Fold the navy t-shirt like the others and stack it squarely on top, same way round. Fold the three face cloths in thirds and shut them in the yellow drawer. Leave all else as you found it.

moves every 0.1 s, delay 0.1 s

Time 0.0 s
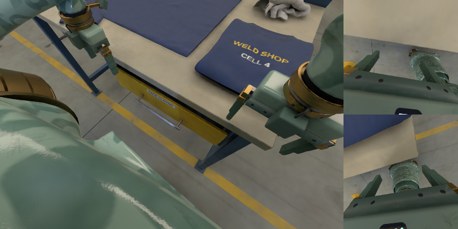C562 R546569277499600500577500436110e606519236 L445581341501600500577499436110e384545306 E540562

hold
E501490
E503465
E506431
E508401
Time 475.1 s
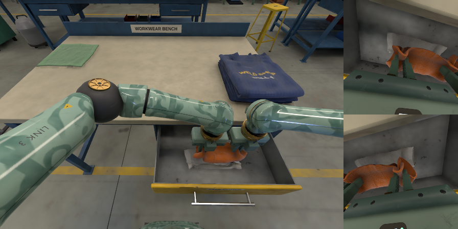C552 R565629308500600500600500500011e624549273 L533628307500600500600500501013e464552301 E500552

R499525500 L499524500
R499523499 L499522500501500499500
R500513499 L499513499
hold
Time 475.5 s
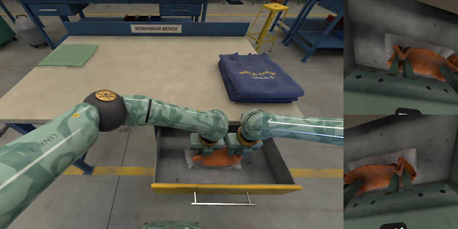C552 R565639307500600500600500501011e622554274 L532637307500600500600500501013e464558299 E500552

R500500500
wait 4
L499500500
hold
hold
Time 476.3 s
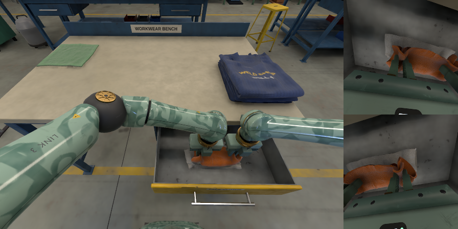C552 R565639308500600500600500501011e622554274 L532637307500600500600500501013e464558299 E500552

hold
R500508500 L500508500500500501500
R499516500 L501516500
R499519500500499499500 L501520500
R500517500 L500518500500500500500
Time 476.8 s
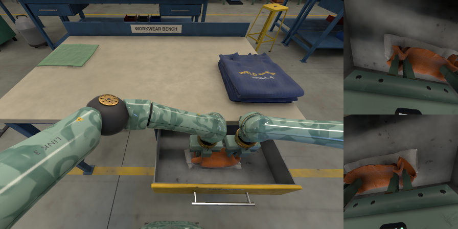C552 R565643308500600500600500501011e621557274 L532642307499600500600501501013e466562297 E500552

R500510500500500500500 L500511500
hold
R500500500
hold
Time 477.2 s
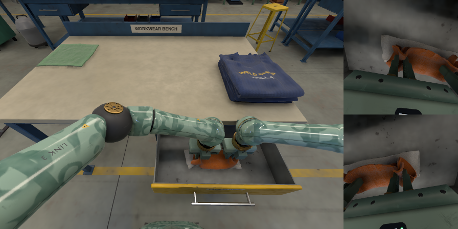C552 R565647308500600500600500501011e620559275 L532646308499600500600501501013e467564296 E500552

hold
R500501500 L500501499
R500503500 L500503499
R500504500 L500504500
R500504500 L500504500
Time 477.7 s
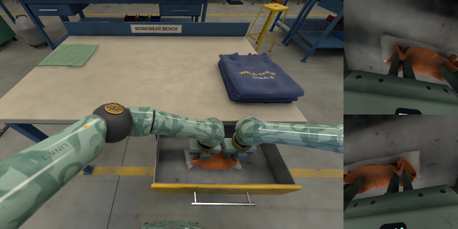C552 R565648308500600500600500501011e620559275 L532647308499600500600501501013e467565295 E500552

R499504500 L500504500
R499505500 L500504500
R500505500 L499504500
R500504500 L499504500
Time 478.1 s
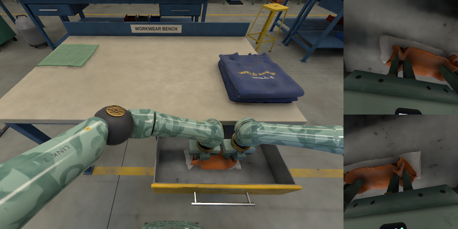C552 R565650308501600500600499501011e619560275 L532649308499600500600501501013e467566295 E500552

R500504500 L500504500
R500504500500501500500 L500505500
R500505500 L500505500
R500499500500500500500 L500499500
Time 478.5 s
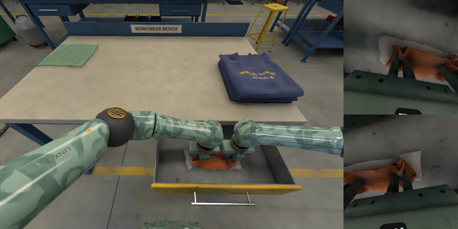C552 R565652308500600500600500501011e618561275 L532651308499600500600501501013e468567294 E500552

hold
hold
hold
hold
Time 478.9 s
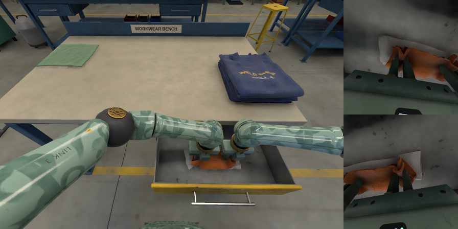C552 R565652308500600500600500501011e619561275 L533650308499600500600501501013e468567294 E500552

hold
R501500499500500500510 L498500499500500499510
R503500499500500500514 L496500499500500499512
R503500500 L496500500500500500500
R503500500500500500506 L496500500500500501506
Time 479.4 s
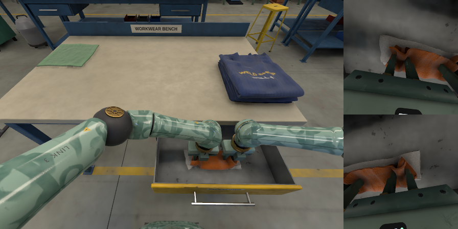C552 R566652308500600500600500501025e619561275 L532650308500600500600500501025e466566295 E500552

R504501500 L496501499
R504500500500500500507 L496501499500500500506
R504500500 L496500500
R504500500500500500506 L496500500500500500506
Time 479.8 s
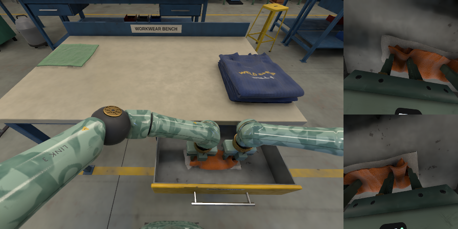C552 R567652308500600500600500501038e620560274 L530650308500600500600500501037e465566295 E500552

R504500499 L496500500
R504500499500500500507 L496500500500500500506
R504500500 L496500500
R504500500500500500506 L496500500500500500506
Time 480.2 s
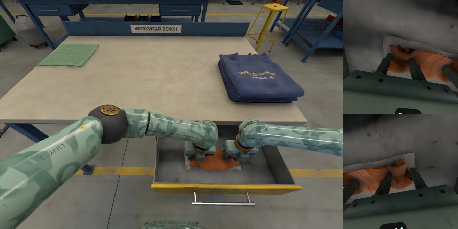C552 R569652308500600500600500501052e621560273 L528650308500600500600500501049e463566296 E500552

R504500500 L496500500
R504500500500500499507 L497500499500500500505
R504500500 L497500499
R503500500 L496500500
